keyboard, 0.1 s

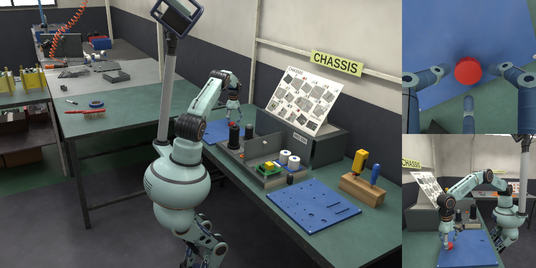R 214 921 2039, 0 100 -1, 55 1 84, 64, tips 0 -40 146, 35 20 146, -35 20 146. Base. Camera 961, 0 45 89, 100 0 0

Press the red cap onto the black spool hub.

-
